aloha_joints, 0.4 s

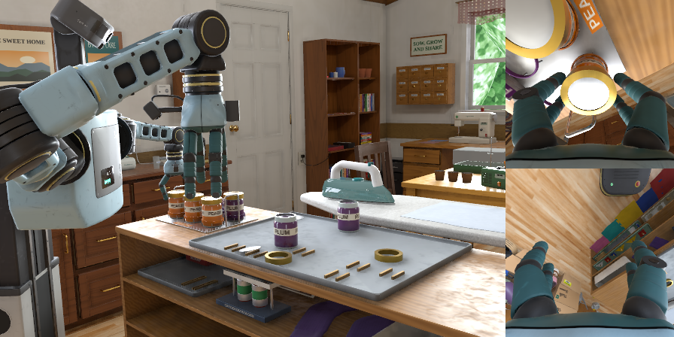R joints 129 76 -98 114 -68 113 132, 368 -329 315, 0 0 -100, 0 100 0, 112, tips 19 -66 131, 19 66 131, -19 66 131, -19 -66 131. L joints 82 117 -96 65 99 -79 -42, 132 751 89, 0 0 -100, -98 -19 0, 65, tips 18 41 130, 19 -41 131, -19 -41 131, -19 41 131. Torso joints 702. Base. Camera 455 -1113 445, -2 99 -14, 100 2 -4
[1.427, 2.041, -1.676, 1.135, 1.730, -1.381, -0.737, 0.59, 0.018, 0.041, 0.130, 0.019, -0.041, 0.131, -0.019, -0.041, 0.131, -0.019, 0.041, 0.131, 2.256, 1.329, -1.711, 1.994, -1.188, 1.974, 2.304, 1.00, 0.019, -0.066, 0.131, 0.019, 0.066, 0.131, -0.019, 0.066, 0.131, -0.019, -0.066, 0.131, 0.702, 0.000, 0.000, 0.000]

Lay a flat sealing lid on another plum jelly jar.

[1.341, 2.040, -1.500, 1.126, 1.717, -1.491, 0.055, 0.58, 0.019, 0.041, 0.130, 0.019, -0.041, 0.131, -0.019, -0.040, 0.131, -0.019, 0.041, 0.131, 2.257, 1.328, -1.711, 1.994, -1.187, 1.975, 2.304, 1.00, 0.019, -0.066, 0.131, 0.019, 0.066, 0.131, -0.019, 0.066, 0.131, -0.019, -0.066, 0.131, 0.702, 0.000, 0.000, 0.000]
